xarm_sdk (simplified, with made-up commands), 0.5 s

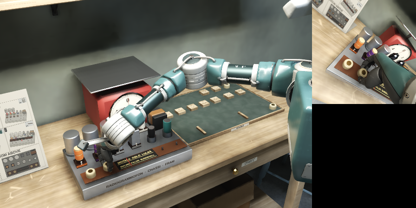R 644 -10 83, -1 -1 -100, 71 -70 0, 24, tips 15 28 124, 24 66 125, 6 67 125, -10 43 56, -22 42 51. Base. Camera 233 736 779, 26 -83 -49, -96 -28 -3
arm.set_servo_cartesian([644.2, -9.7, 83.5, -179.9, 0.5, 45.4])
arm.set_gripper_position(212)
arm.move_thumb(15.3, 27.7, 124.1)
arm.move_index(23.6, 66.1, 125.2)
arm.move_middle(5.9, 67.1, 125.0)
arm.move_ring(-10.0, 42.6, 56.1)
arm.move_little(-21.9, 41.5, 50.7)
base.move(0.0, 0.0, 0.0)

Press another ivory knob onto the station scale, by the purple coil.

arm.set_servo_cartesian([642.9, -9.6, 66.9, -179.8, 0.5, 45.5])
arm.set_gripper_position(53)
arm.move_thumb(19.4, 63.4, 108.9)
arm.move_index(21.3, 47.6, 119.0)
arm.move_middle(4.9, 47.9, 116.8)
arm.move_ring(-9.9, 43.5, 55.8)
arm.move_little(-21.2, 41.6, 50.6)
base.move(0.1, 0.1, 0.0)
